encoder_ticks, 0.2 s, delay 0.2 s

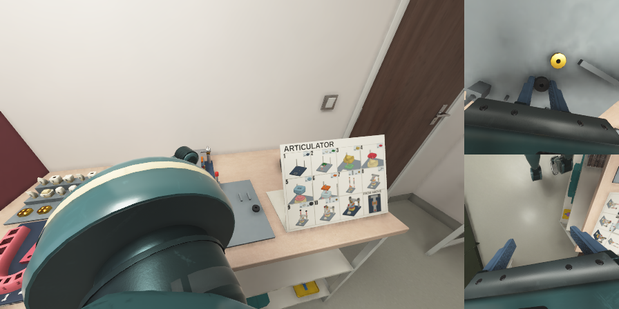R joints 137 36 -105 99 -51 98 -119, 389 -148 372, 0 0 -100, 0 100 0, 110. L joints -50 37 58 123 62 -102 72, 158 518 25, 0 -1 -100, -100 7 0, 29. Torso joints 423. Base. Head 60 32. Camera 74 77 512, 42 73 -53, 86 -50 0
3608,2463,851,3180,1466,3164,690,110,1480,2473,2707,3445,2748,882,2865,29,423,0,0,2048,2729,2415

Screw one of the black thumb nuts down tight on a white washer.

3608,2463,851,3180,1466,3164,690,110,1480,2477,2720,3451,2758,870,2869,21,423,0,0,2048,2727,2416
